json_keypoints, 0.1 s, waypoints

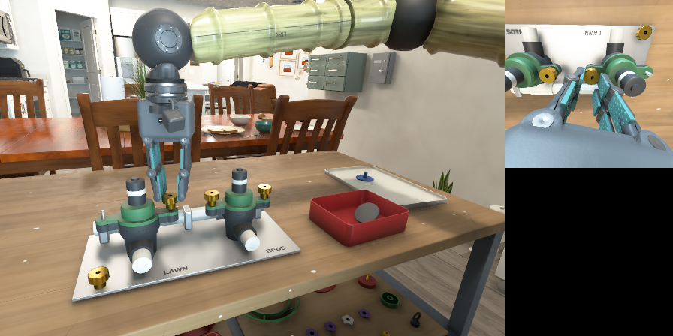R 676 284 918, 0 0 -100, 47 88 0, 25. Camera 221 424 1105, 79 -53 -31, -55 -83 4
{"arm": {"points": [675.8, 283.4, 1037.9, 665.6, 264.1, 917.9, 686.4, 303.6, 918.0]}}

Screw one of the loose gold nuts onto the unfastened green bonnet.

{"arm": {"points": [665.7, 277.1, 1037.6, 646.7, 271.7, 917.6, 684.5, 281.7, 917.6]}}
